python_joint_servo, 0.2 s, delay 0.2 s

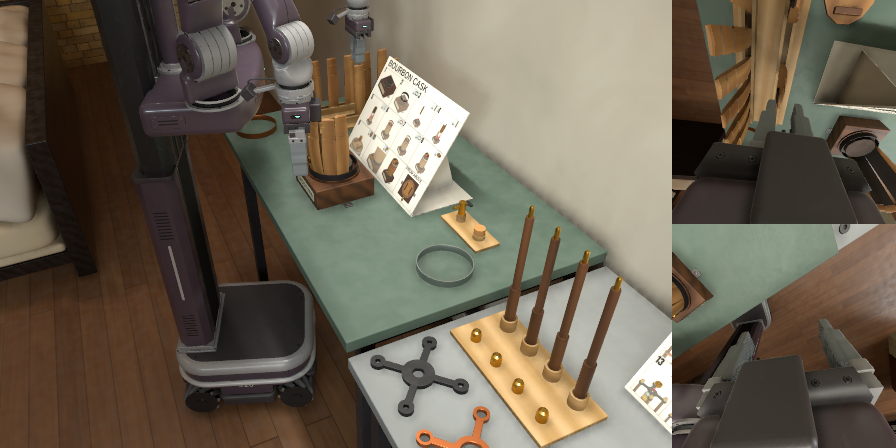R joints 48 5 19 124 0 33 -48, 250 -401 1109, 0 0 -100, 0 -100 0, 94. L joints 25 30 25 95 1 31 -8, 418 357 1011, -1 -1 -100, 31 -95 1, 24. Torso joints 827. Base. Camera 299 -1392 1684, 1 80 -60, 100 -4 -4
right.servo_j([0.846, 0.079, 0.328, 2.157, 0.000, 0.577, -0.846])
right.gripper.move(0.094)
left.servo_j([0.443, 0.527, 0.431, 1.651, 0.014, 0.548, -0.142])
left.gripper.move(0.024)
torso.move(0.827)
base.move(0.000, 0.000, 0.000)

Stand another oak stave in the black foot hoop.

right.servo_j([0.845, 0.079, 0.328, 2.158, -0.002, 0.576, -0.843])
left.servo_j([0.455, 0.541, 0.429, 1.634, -0.001, 0.545, -0.141])
